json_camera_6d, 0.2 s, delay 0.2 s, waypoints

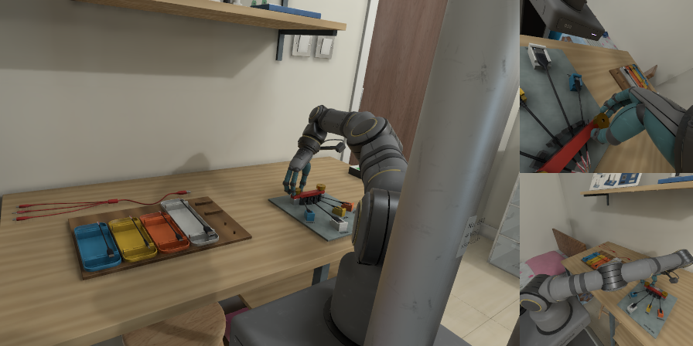R 102 46 969, -8 94 34, -67 20 -72, 30, tips 13 18 104, 20 60 105, 5 61 105. Base. Camera 409, 9 -94 -33
{"arm": {"position": [0.102, 0.046, 0.969], "rotation": [0.740, 0.284, -0.610, -0.668, 0.197, -0.718], "gripper": 0.030, "thumb": [0.013, 0.018, 0.104], "index": [0.020, 0.060, 0.105], "middle": [0.005, 0.061, 0.105]}, "base": [0.000, 0.000, 0.000]}

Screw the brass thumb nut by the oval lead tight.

{"arm": {"position": [0.103, 0.046, 0.969], "rotation": [0.742, 0.280, -0.609, -0.666, 0.200, -0.719], "gripper": 0.025, "thumb": [0.013, 0.023, 0.105], "index": [0.020, 0.056, 0.105], "middle": [0.005, 0.057, 0.105]}, "base": [0.000, 0.000, 0.000]}
